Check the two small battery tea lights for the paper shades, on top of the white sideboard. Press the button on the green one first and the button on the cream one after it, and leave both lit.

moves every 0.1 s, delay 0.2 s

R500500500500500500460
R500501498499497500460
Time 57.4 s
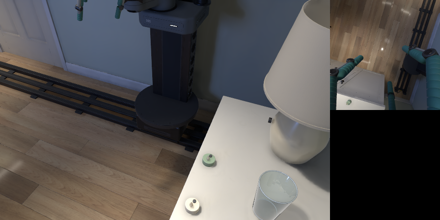C543 R446587454472596503444481581128e467547502

R499503495499493500460
R497504493498489500460
R496505490497485500460
R496507488496481500460
R495508486495478500460
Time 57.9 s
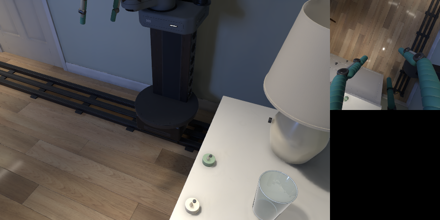C543 R445589451472596496432483571098e465550503

R495509484495476499460
R495509483495475499460
R495510483495474500460
R495510483494474500460
R495510484494474499460
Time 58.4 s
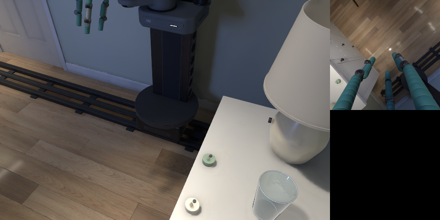C543 R443594442479595476407488535053e458557508

R495511484495474500460e485511509
R495511483495474500465e484509508
R495510483494475499500e482506507
R494511484495475501500e484506504
R494513484496475504500e488507501
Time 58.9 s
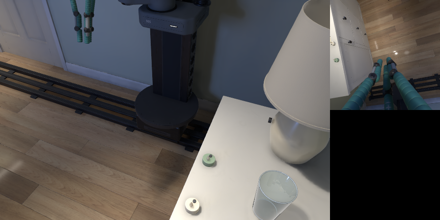C543 R440600433495592461401490488008e450563512

R495513482496476507500e492508498
R496514482497476509500e495509495
R496514483497476511500e496512491
R495515483497477511500e496513491
R495515483497477511500e496511492
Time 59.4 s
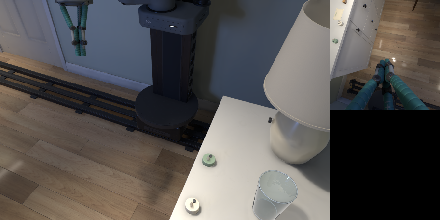C543 R438607424502589455420475446002e446567509

R495516483497477511500e496511492
R495516483497477511500e496511491
R495516484497477511500e496510493
R495515484497478510500
R495515486497480509500
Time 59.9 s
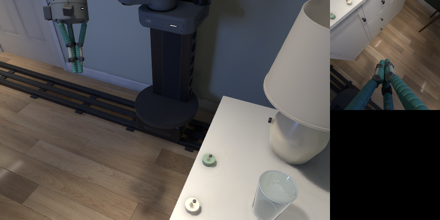C543 R435616415505588452457458420002e444573504

R496512489498485508500
R498508493498490505500
R499503497499495503500
R499500499500498501500
hold
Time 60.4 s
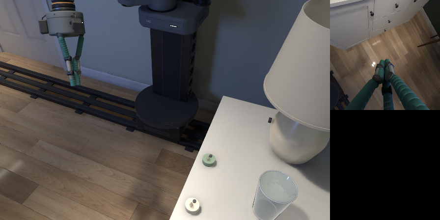C543 R433622410507587451484452414002e442576501

hold
hold
R500500501 B500503500
B500512500
B500524500
B500535500
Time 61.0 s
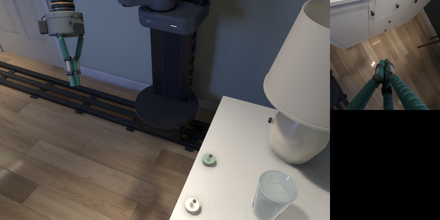C543 R434622409507587451484452414002e444576500

B499545501
B499553501
B500559500
B500562500
B500564501
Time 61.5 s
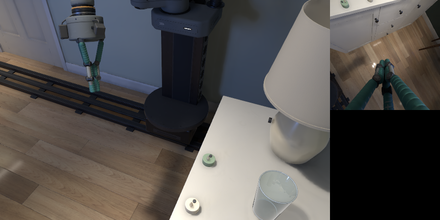C543 R456621400507587451484452414002e467576489

B499563501
B499560501
B500555500
B500549500
B500540500
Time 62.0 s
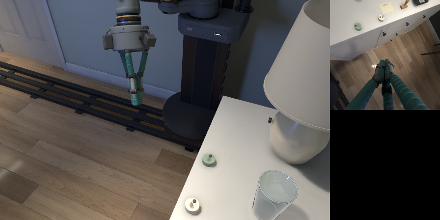C543 R488621386507587451485452414002e499576475

B500529501
B500518501
hold
hold
hold
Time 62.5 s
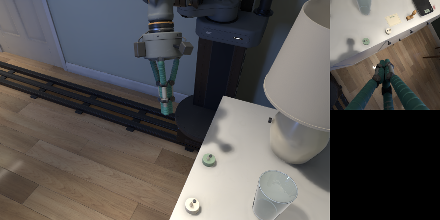C543 R504622379507587451485452413002e512576469

hold
hold
R505503500
R510508500
R520515498
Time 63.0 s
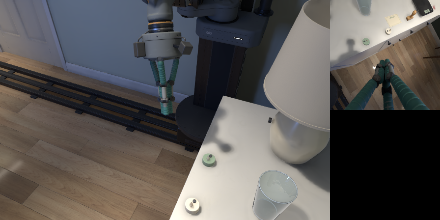C543 R504622379507587451485452413002e512576470

R529521497499500500500
R536526497
R538528498
R536527497499500500500
R532524497e518510504
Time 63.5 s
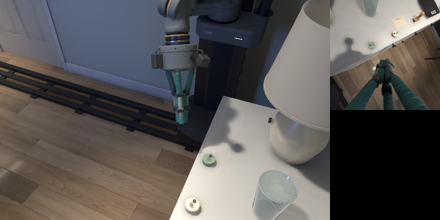C543 R518632378507586450485451414002e520584472

R523516498
R514509499
R505504500500500499500
hold
R500500500
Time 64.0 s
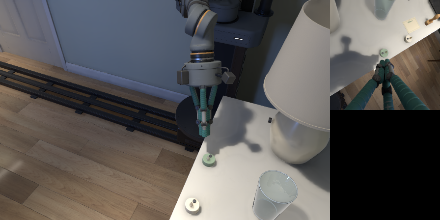C543 R531642377507586449485451414002e526587473

hold
R501501499
R502502496
R505505490
R510509482
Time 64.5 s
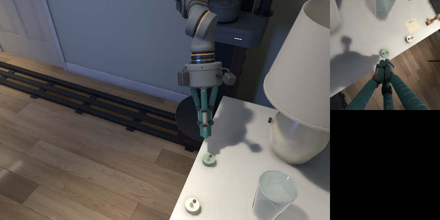C543 R531642377507586449484451414002e526588472

R514513477
R512514480
R508514486
R503513494
R501511498
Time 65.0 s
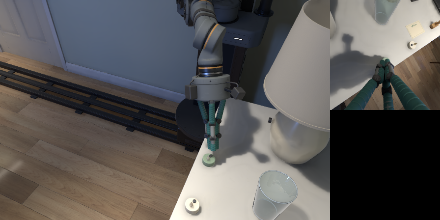C543 R537648367507586450484451414002e530592462

R500509500499500500500
R500506500
R500505501
hold
hold
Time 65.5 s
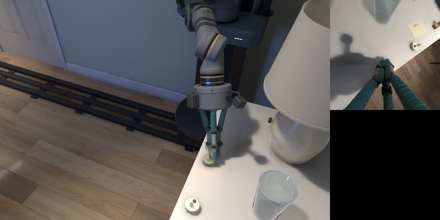C543 R537652366507585448484450415002e530594463

R500498500
R498491499
R491481490498502501500
R482475481495504502500
R475481473491506503500
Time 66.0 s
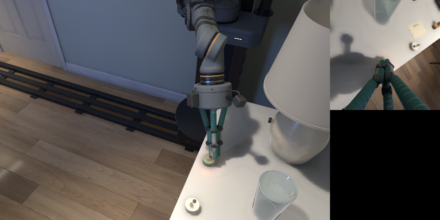C543 R536650365507585449484450415002e530592462

R470490466488507504500e495506494
R469496465487508504500e496509492
R471499468488507504500e496510493
R478500476490506503500e497510495
R486499485493504502500e499506497
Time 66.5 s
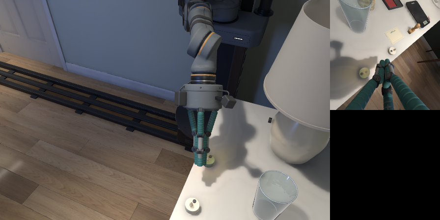C543 R522643349495575434478435427002e527594456

R493501494
R499501498499500501500
hold
hold
R500501500
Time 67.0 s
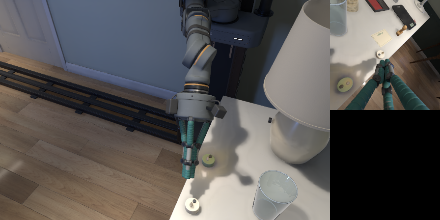C543 R517643343490569429477429434002e527595455

hold
hold
R499501500
hold
hold
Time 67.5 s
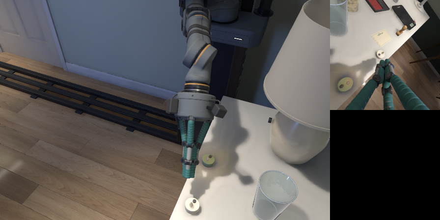C543 R517643344490569429477429434002e527596455

hold
R503501495
R506504489
R511508480
R513510475
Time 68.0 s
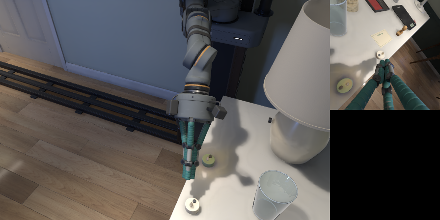C543 R518644341490570429477429434002e528596453

R512512477
R508514484
R504513492
R500511497
R499509500
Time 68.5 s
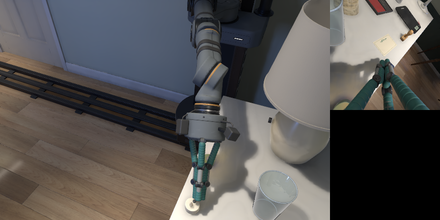C543 R523651331490570429477429434002e534600443

R500507501
R500506501
hold
hold
R500500500
R500493501
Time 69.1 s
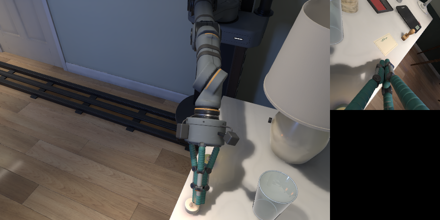C543 R523652331490569428477428435002e534602443

R501481505
R501470510501500500540
R497465519503500499540
R494466526505500499540
R490469531507500499540
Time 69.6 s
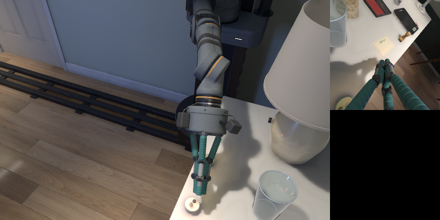C543 R523641336490570430476430433009e533593447

R488472534508500499540
R488475533508500499540
R490479528508500499540
R493486520506500499540
R496492512504500499538
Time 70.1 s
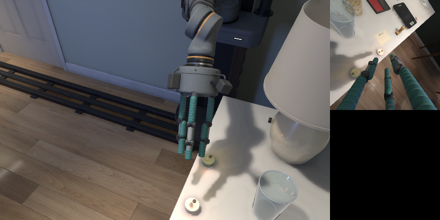C543 R517626353491579439475439425052e528577455

R497497506
R499499502
hold
hold
hold
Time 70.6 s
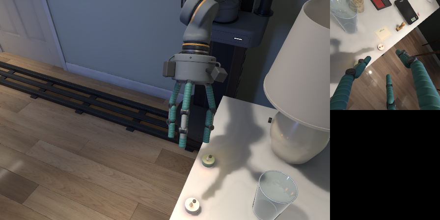C543 R516624356492581442475442423090e527574457

hold
hold
R500499500
hold
hold
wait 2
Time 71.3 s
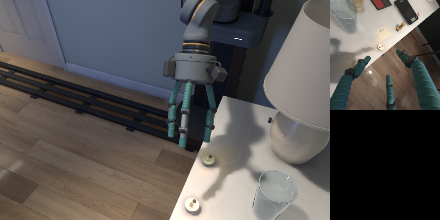C543 R516623356492581442475442423090e527574457

hold
hold
hold
hold
hold
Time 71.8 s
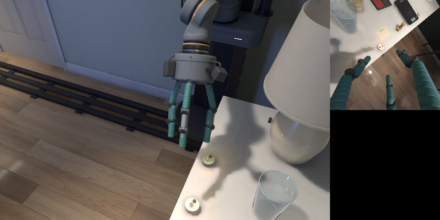C543 R516623356492581442475442423090e527574457

hold
hold
hold
hold
hold
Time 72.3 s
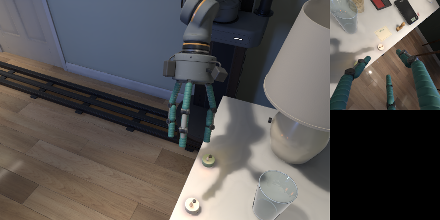C543 R516623356492581442475442423090e527574457

done
